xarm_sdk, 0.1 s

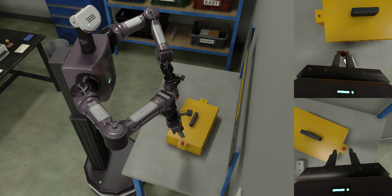R 532 -189 193, 34 5 -94, 14 -99 0, 38. L 483 115 142, 29 -15 -95, -46 -89 0, 16. Base. Camera 540 -978 1305, -15 67 -73, 99 14 -7
right.set_servo_cartesian([531.9, -189.4, 193.4, -179.9, -20.1, 7.8])
right.set_gripper_position(295)
left.set_servo_cartesian([483.0, 114.8, 142.3, 179.8, -18.9, -27.5])
left.set_gripper_position(124)
base.move(0.0, 0.0, 0.0)

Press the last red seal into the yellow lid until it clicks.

right.set_servo_cartesian([532.7, -189.4, 193.4, -179.9, -20.1, 7.7])
left.set_servo_cartesian([541.7, 124.1, 142.1, 180.0, -19.0, -19.0])
left.set_gripper_position(0)
